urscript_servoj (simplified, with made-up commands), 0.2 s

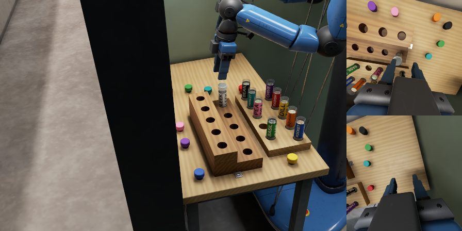R joints 9 -23 136 0 -96 0, 342 -255 174, 29 -4 -96, -15 -99 0, 44. L joints -27 5 110 -4 -106 24, 446 46 167, 16 -1 -99, -3 -100 0, 44. Torso joints 843. Base. Camera 808 1117 832, -14 -79 -60, -97 23 -8
right: servoj([0.1516, -0.4036, 2.3715, 0.0004, -1.6681, -0.0030])
right: rq_move(135)
left: servoj([-0.4717, 0.0836, 1.9179, -0.0703, -1.8553, 0.4122])
left: rq_move(135)
set_torso([0.843])
set_base([0.000, 0.000, 0.0000])

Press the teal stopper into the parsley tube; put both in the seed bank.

left: servoj([-0.5527, 0.1023, 1.8480, -0.0917, -1.7844, 0.4912])
